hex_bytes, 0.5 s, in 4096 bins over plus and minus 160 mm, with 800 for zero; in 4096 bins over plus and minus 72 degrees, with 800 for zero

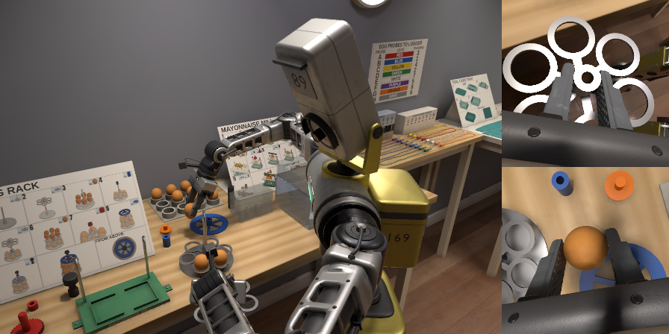R -194 637 1082, -42 88 -20, -45 -1 89, 41. L -62 629 684, 2 70 72, 100 0 -3, 23. Base. Camera 1617, 0 41 91, 100 0 0

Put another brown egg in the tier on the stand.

7173597C68E2807658ABC800800800800800800FFF800800800
